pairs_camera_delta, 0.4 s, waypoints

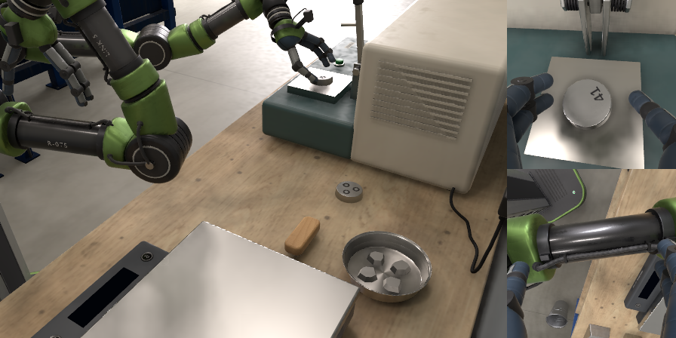R -368 -137 827, -1 81 58, 98 12 -15, 126, tips 0 -75 146, 12 74 147, -12 74 147. L 167 -252 1173, 70 70 15, -48 61 -63, 77, tips 0 48 145, 12 -46 146, -12 -47 146. Camera 1541, -2 -82 -58

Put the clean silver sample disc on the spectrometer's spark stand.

R: position x=+0 y=+0 z=+0 | L: position x=-62 y=-44 z=-21 grip=+15 thumb thumb_x=+0 thumb_y=+8 thumb_z=+0 index index_x=+0 index_y=-7 index_z=+0 middle middle_x=+0 middle_y=-7 middle_z=+0
